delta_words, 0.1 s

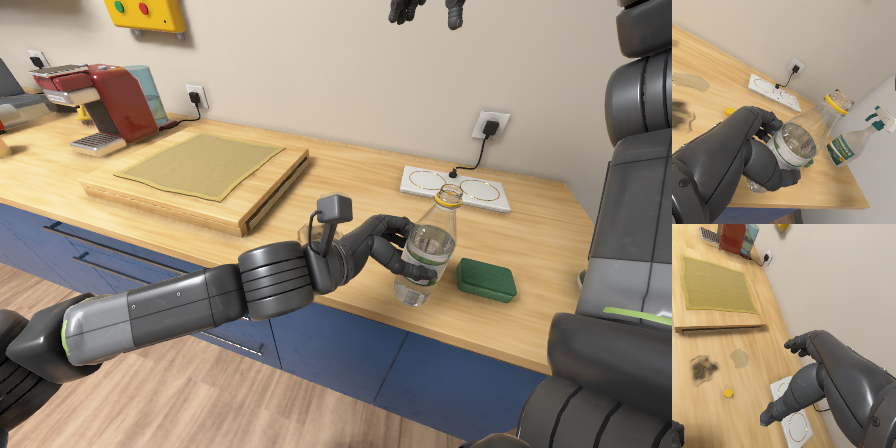R 121 7 454, 0 100 0, -46 0 89, 96, tips 15 -12 123, 21 106 124, 4 106 125, -13 107 122, -28 104 102. L 143 275 253, 94 33 -8, -9 0 -100, 55, tips 14 -12 124, 21 -82 125, 4 -82 125, -13 -81 121, -27 -78 109. Head -27 36. Camera 414, 3 66 75, 100 -5 0

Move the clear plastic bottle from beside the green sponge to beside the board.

R right 0 tipaway 0 L left 50 up 9 away 16 ccw 5 close 15t502468493i499518497m500509498r500505499l500500500
